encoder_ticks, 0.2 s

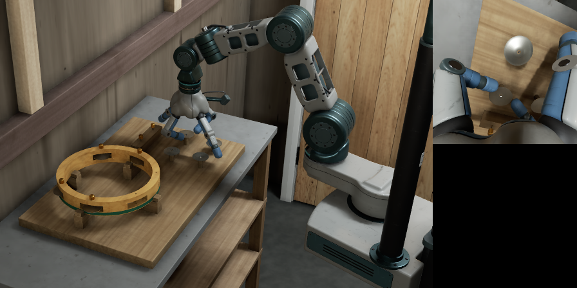R joints -2 -15 20 102 0 58 -64, 594 121 892, -1 0 -100, 15 99 0, 38, tips 0 -28 127, 123 0 138, 0 29 127, -124 0 138. Torso joints 530. Camera -557 1405 1928, 54 -66 -52, -76 -65 4
2026,1872,2280,3204,2049,2712,1318,38,0,-28,127,123,0,138,0,29,127,-124,0,138,530

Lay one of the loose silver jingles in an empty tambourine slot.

2026,1872,2281,3202,2048,2712,1318,14,0,-16,127,124,0,138,0,17,127,-125,0,138,530
